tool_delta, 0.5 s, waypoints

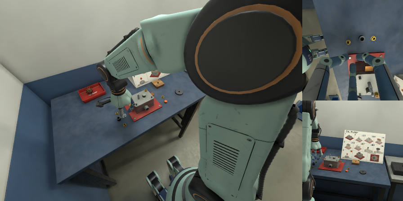R -132 463 323, 0 100 0, 1 0 100, 22, tips 0 -19 147, 16 9 147, -16 10 147. Camera 554, 0 76 65, 100 0 0

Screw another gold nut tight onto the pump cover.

R516474546500501420500t500500500i500501500m500500500
